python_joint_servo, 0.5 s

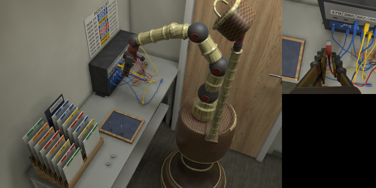R joints 14 -7 37 89 5 46 -18, 589 -124 1044, 25 0 -97, 1 -100 0, 13. Torso joints 159. Camera 165 1292 2308, 16 -69 -71, -98 -22 0
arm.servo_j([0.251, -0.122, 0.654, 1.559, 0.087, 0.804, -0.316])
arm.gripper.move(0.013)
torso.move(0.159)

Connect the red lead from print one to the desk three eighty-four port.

arm.servo_j([0.451, -0.081, 0.633, 1.506, 0.123, 0.792, -0.375])
arm.gripper.move(0.000)
